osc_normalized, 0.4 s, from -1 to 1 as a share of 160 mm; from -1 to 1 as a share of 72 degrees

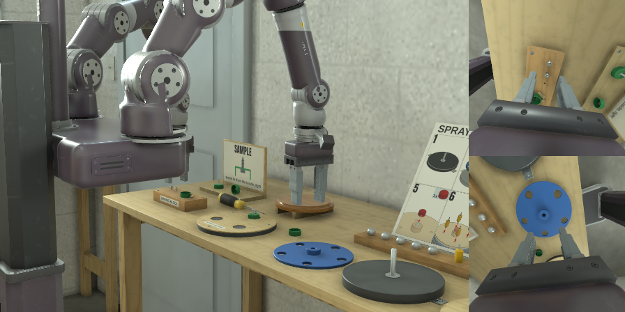R 403 -237 128, 0 0 -100, -99 14 0, 48. L 423 345 70, -1 0 -100, 100 1 -1, 42. Base. Camera -526 -1237 447, 58 80 -17, 81 -59 1

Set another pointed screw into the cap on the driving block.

[0.000, 0.000, 0.000, 0.000, 0.000, 0.000, -0.03, 0.000, 0.006, -0.092, -0.001, 0.001, 0.000, 0.49, 0.000, 0.000, 0.000]
